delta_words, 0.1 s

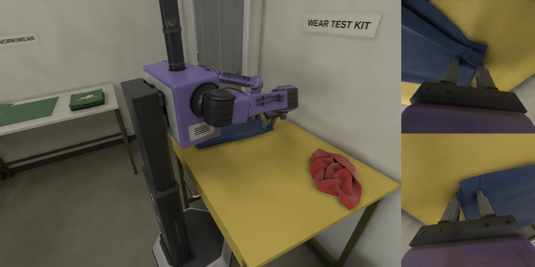R 349 644 1067, -17 97 18, -91 -9 -40, 41. L 304 641 1170, 2 97 -25, 91 9 40, 40. Base. Camera 1502, -4 53 85, 100 8 0

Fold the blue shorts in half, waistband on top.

R left 3 down 4 near 2 tipaway 0 close 5 L left 2 down 2 near 1 tipaway 0 close 5 B500500500
